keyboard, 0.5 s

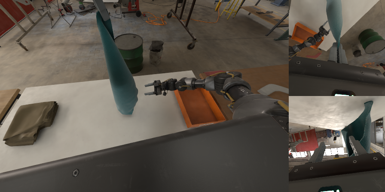R 15 634 456, -93 37 4, -3 5 -100, 70. L -127 121 382, 14 96 23, -57 -11 81, 3. Base. Head -12 58. Camera 778, 0 85 53, 100 0 0

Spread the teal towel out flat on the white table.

R> a15 s39 k2 e16 j1 x12 L> x2
